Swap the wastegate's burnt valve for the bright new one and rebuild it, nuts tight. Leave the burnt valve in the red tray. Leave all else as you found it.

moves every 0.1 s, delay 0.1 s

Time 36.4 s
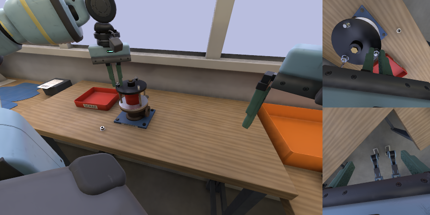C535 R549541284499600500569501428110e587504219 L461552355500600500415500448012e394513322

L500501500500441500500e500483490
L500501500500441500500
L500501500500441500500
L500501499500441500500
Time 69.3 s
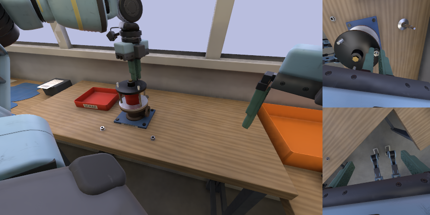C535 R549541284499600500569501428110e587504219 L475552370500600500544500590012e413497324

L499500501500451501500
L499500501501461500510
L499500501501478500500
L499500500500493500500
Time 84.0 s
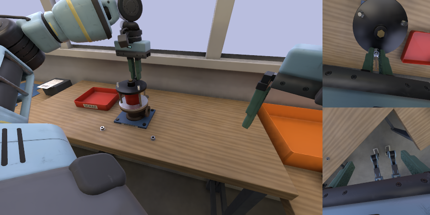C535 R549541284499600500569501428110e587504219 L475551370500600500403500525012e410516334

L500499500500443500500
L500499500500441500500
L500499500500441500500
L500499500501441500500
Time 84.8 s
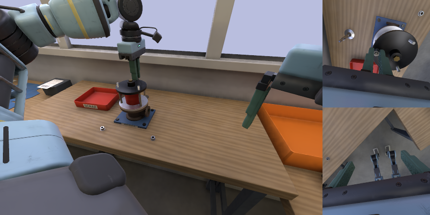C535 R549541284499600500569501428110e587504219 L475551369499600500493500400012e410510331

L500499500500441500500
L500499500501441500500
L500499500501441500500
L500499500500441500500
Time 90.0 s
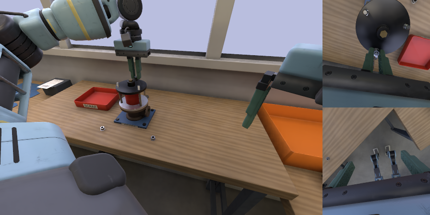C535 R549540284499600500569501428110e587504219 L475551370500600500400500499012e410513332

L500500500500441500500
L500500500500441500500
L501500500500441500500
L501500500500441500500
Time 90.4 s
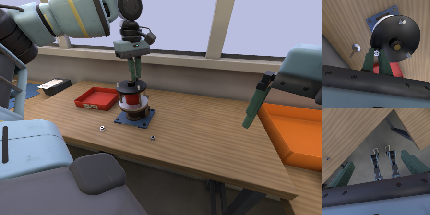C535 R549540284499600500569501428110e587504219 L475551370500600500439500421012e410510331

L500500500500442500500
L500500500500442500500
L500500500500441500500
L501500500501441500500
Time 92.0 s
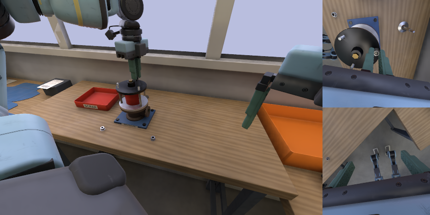C535 R549541284499600500569501428110e587504219 L475551370499600500550500587012e414495323

L500497500
L500497500
hold
hold
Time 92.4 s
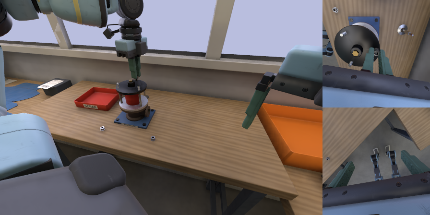C535 R549541284499600500569501428110e587504219 L475550370499600500547500588012e414494322

L500495500
L501490499500503500500
L506481491500520500500
L511475482500538500500
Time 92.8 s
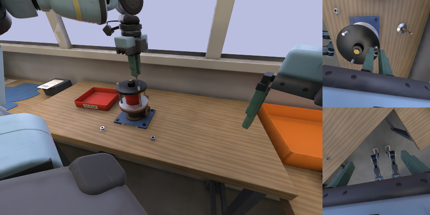C535 R549541284499600500569501428110e587504219 L476545368500600500558500581012e415493321

L518485471500546500500
L524500462499548501500
L526512460499548501500
L525519462499547500500
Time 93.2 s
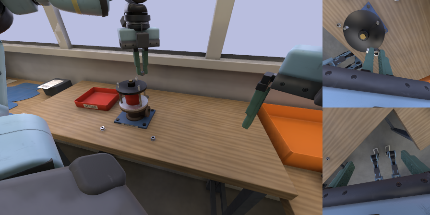C535 R549541284499600500569501428110e587504219 L485543353499600501598501522012e416493322

L524525463499547500500
L523529465499547500500
L522532467499547500500
L520534469499547500500
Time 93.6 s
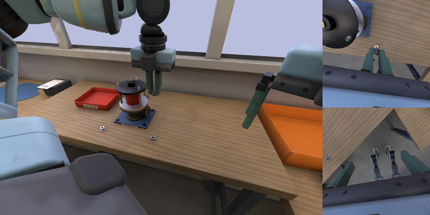C535 R549541284499600500569501428110e587504219 L496555337499600501588501452012e420496326

L518538472499547500500
L517541476499547499500
L514543480499547499500
L510543484500548500500
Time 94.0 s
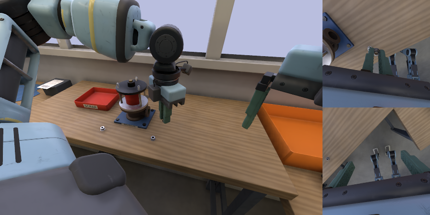C535 R549541284499600500569501428110e587504219 L503573326499600500533500406012e429501332

L506538491500548500500
L503531496500544500500
L501522499500527499500
L500514499
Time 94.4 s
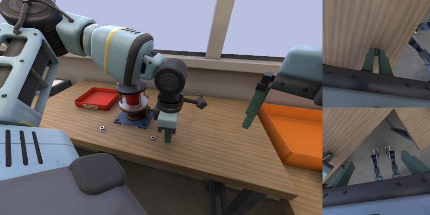C535 R549541284499600500569501428110e587504219 L504587323500600500474500403012e433507336

L500508500
L500505500500500501510
hold
hold
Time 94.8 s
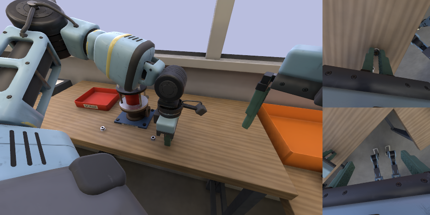C535 R549541284499600500569501428110e587504219 L504589323499600500473500404022e434508337

hold
hold
hold
L500493500
L500485501500496500500
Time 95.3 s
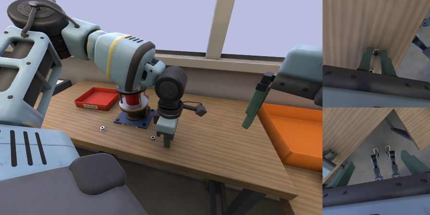C535 R549541284499600500569501428110e587504219 L504588323499600500473500404022e434507337

L498472502500479499500e488493494
L495461505500461499505
L490455509500453500500
L486453514500451500509
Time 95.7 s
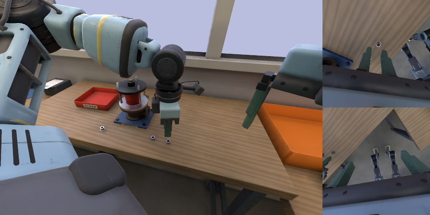C535 R549541284499600500569501428110e587504219 L502572326500600500522500403027e427502332

L482455519500451500500
L478458523500451500504
L475462526500451500500
L473465528500452500504
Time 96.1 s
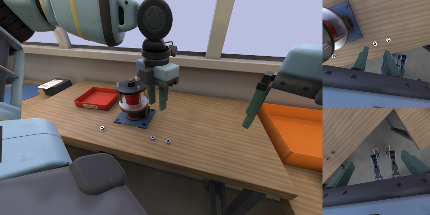C535 R549541284499600500569501428110e587504219 L493554336500600500583500444036e417497326

L471469531500452501500
L470473533500451501500
L469479534500451500500e486501493
L468488534500452500500
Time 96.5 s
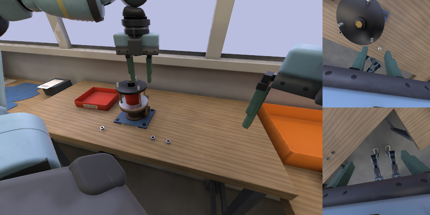C535 R549541284499600500569501428110e587504219 L480541350500600500599500516040e409496321

L474503527501452500500
L484513518501455501500
L493511509500472501500
hold
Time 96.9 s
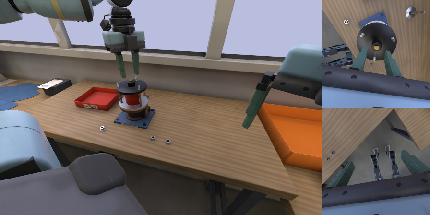C535 R549541284499600500569501428110e587504219 L472544358500600500572500570040e406497320

L500500500501499500500
hold
hold
L500512500
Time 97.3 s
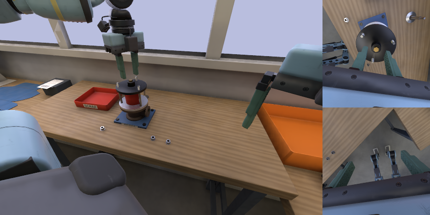C535 R549541284499600500569501428110e587504219 L472544358500600500571500571040e406497320

L500523500
L500520501
L500512500
L500505500
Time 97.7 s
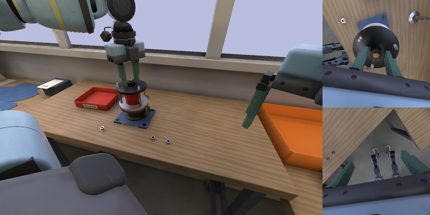C535 R549541284499600500569501428110e587504219 L472552358500600500571500570040e405500321

hold
L500500500
L500500500500500500460
hold
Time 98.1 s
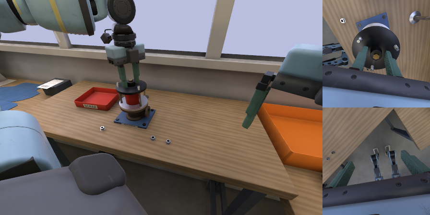C535 R549541284499600500569501428110e587504219 L472553358500600500571500570031e405500321

hold
hold
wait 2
L500495500
L500489500
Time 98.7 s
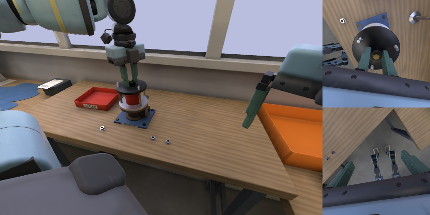C535 R549541284499600500569501428110e587504219 L472552358500600500571500570026e405500321

L500482499
L502477499
L511473499
L523474499
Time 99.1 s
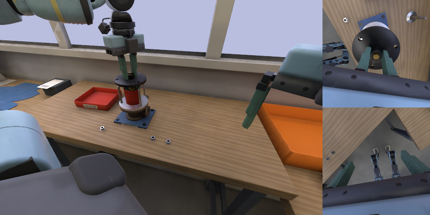C535 R549541284499600500569501428110e587504219 L474543358500600500571500570026e408495319

L537486498
L546501498e538490509
L548513498e537501516
L547520499e534510520
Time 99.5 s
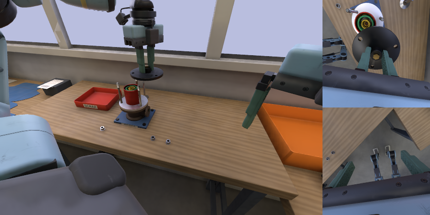C535 R549541284499600500569501428110e587504219 L492541358499600500571500570026e424491323

L544524499e533515522
L542528499e532517520
L539532498e531518518
L537535499e530521517
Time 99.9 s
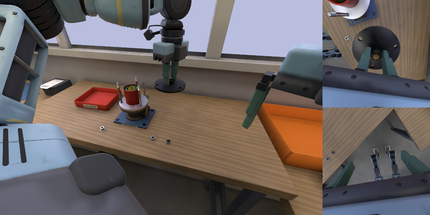C535 R549541284499600500569501428110e587504219 L510553357499600501571500570026e438498331

L533537499e528520514
L530540499e526523513
L525542500e522525513
L518542500e516527513
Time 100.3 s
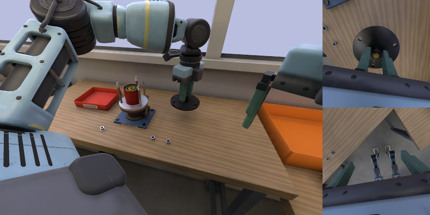C535 R549540284499600500569501428110e587504219 L524571356499600501571500570026e450508337

L511537500e510523510
L505532500e506516506
L502522500e503509503
L500513500e501505502
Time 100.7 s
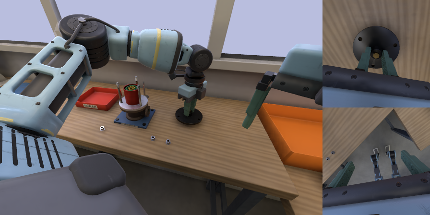C535 R549540284499600500569501428110e587504219 L527585356500600501571500570026e454515340

L499508500e501502501
L499506500499500500514
L499507500
hold
